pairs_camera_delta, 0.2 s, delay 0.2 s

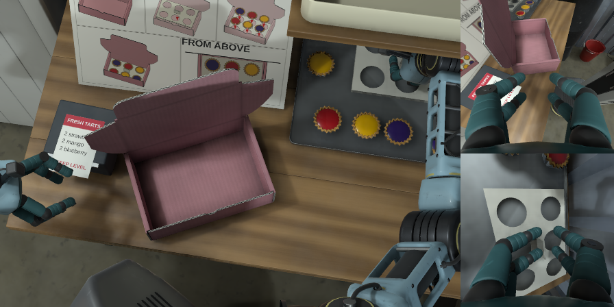R 339 -181 1332, -12 -12 99, 24 -97 -9, 17, tips 19 -1 127, 19 32 131, -19 32 131, -19 1 124. L -286 63 1145, 77 9 63, 16 93 -32, 36, tips 19 26 131, 19 -26 131, -19 -26 131, -19 26 131. Base. Camera 1255, -2 -33 -94

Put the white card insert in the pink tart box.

R: position x=+0 y=+1 z=+12 rotation rx=+0.1 ry=+0.0 rz=+0.0 grip=+1 thumb thumb_x=+0 thumb_y=+0 thumb_z=+0 index index_x=+0 index_y=+0 index_z=+0 middle middle_x=+0 middle_y=+0 middle_z=+0 ring ring_x=+0 ring_y=+0 ring_z=+0 | L: position x=+0 y=+0 z=+0 grip=+1 thumb thumb_x=+0 thumb_y=+0 thumb_z=+0 middle middle_x=+0 middle_y=+0 middle_z=+0 ring ring_x=+0 ring_y=+0 ring_z=+0
